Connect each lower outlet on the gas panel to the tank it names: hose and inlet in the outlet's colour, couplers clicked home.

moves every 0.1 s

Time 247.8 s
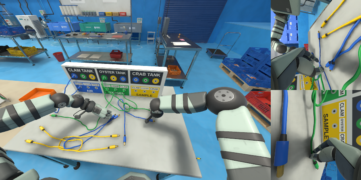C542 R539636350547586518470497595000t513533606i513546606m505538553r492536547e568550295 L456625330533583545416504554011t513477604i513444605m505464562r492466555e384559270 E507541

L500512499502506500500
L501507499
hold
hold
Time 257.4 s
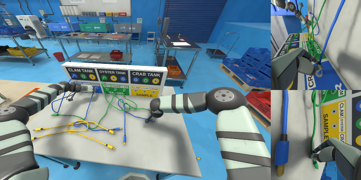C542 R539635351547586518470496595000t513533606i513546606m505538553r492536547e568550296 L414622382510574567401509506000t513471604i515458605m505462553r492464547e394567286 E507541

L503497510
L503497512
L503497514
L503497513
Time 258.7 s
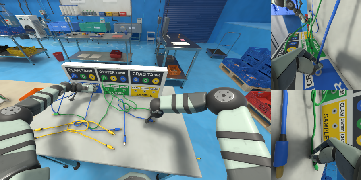C542 R539636350547586518470497595000t513531604i513548605m505538558r492535552e569550295 L415623384511572568401509506000t516469604i515459603m505464558r492465552e395568287 E507541

Rt500490499i499511499m500499504r500499505 Lt495510501i497480502m500500505
Rt500492500m500499503 Lt495510501i497481502m500501503
R501498499t500497500i500503500 L501495499t494507500i499493500m500501502
R501495499i500500501m500500502 L501494499t495503500i500501500
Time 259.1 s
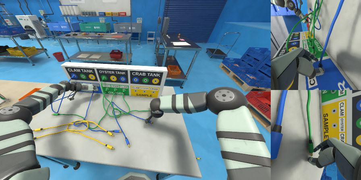C542 R539635350547586518470497595012t513522604i513557605m505536562r492534555e568550295 L415621385511571569401509506016t511480605i512441605m506464562r492466555e395568287 E507541

R501488498500500501500m500500501 L500491498500498501500t499499500
R502480497i500499500 L501485497500495501500t501497500e496495495
R507471495499500502500 L502477497500490500500t502496500i500502500
R512463493498499504500 L503471497499485500500
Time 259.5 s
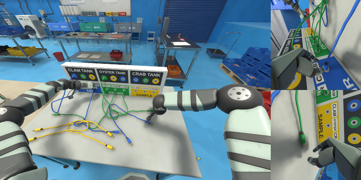C542 R541626349545588517470497595011t513522604i513556605m505536562r492534555e572545292 L415614385503572570401509495011t512478605i512444605m506464562r492466555e392565284 E507541

R519458489498499505500e533479477 L504468497499481500500
R525456485498499505500e539480471 L505466497499477500500
R530457483497500505500e540483467 L505466495498475500500
R531457482497500506500 L506466492498474500500
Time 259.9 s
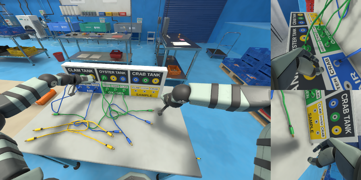C542 R551608343538592514469498595011t513522604i513556605m505536562r492534555e587536280 L415600383480573565408508462010t512477605i512444605m506464562r492466555e388558277 E507541

R533458481497499506500 L507468488499473500500
R533458480498499506500 L509470485499473500500
R533458480498499506500 L511472482498473500500
R533458481497499505500 L512475480498472500500
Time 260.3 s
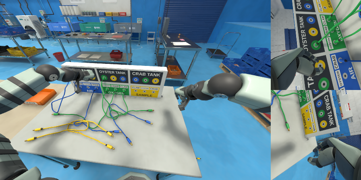C542 R565590335529595512468498595011t513522604i513556605m505536562r492534555e604532263 L419588377457575551430507429010t512477605i512444605m506464562r492466555e389551275 E507541

R533459481497500505500 L513480477499472500500
R531460482497500505500 L513485474499472499500
R527465484498500505500e513505479 L513491472499473499500
R522471487498500504500 L514496471499472499500e539465514
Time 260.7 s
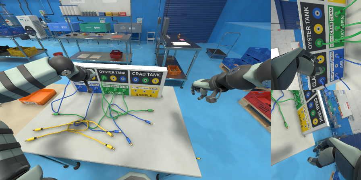C542 R577575328521597508467499594011t513522604i513556605m505536562r492534555e611533250 L424583366442576530462507408010t512477605i512444605m506464562r492466555e398540279 E507541

R516480490 L514500471499472499500e547461512
R510487494499500501500 L513503470499472498500e553462509
R504493496 L513506470499472498500e558465505
R501497498 L512508471499473498500e563469502
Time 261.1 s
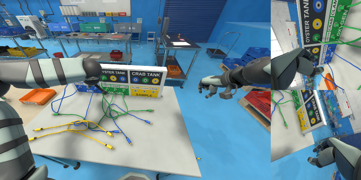C542 R580570326520598507467500594011t513522604i513556605m505536562r492534555e612534246 L430584353436577504501506400010t512477605i512444605m506464562r492466555e419524283 E507541

L512510472500472498500e564476500
L511511472500472498500e560486501
L511513472500473499500e556494502
L511514473501473499500e550500503
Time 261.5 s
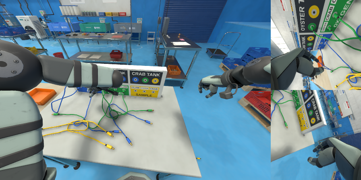C542 R580570326520598507467500594011t513522604i513556605m505536562r492534555e612534246 L435589340441578480540506408010t512477605i512444605m506464562r492466555e444516283 E507541

L511516474501473498500e544505505
L511517474500473498500e539508505
L510518474500474498500e536510504
L509518475501474498500e531511503
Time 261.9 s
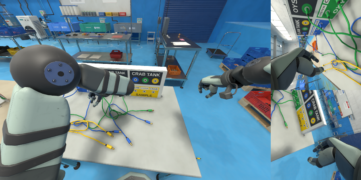C542 R580570326520598507467500594011t513522604i513556605m505536562r492534555e612533246 L441597329454579460572506430010t512477605i512444605m506464562r492466555e461519284 E507541

L509517474501474498500e527512504
L509518473501473498500e524512504
L509518473501473499500e520512504
L509517474501474499500e515511504
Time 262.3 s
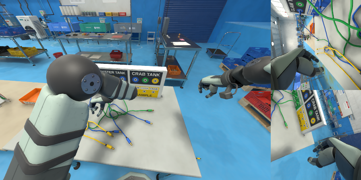C542 R580570326520598507467500594011t513522604i513556605m505536562r492534555e612533246 L446605318474581447593506463010t512477605i512444605m506464562r492466555e470523285 E507541

L509517474501474498500e509508504
L509518473501473498500e503506505
L508517472501474499500e495504507
L508517472501474499500e483503511
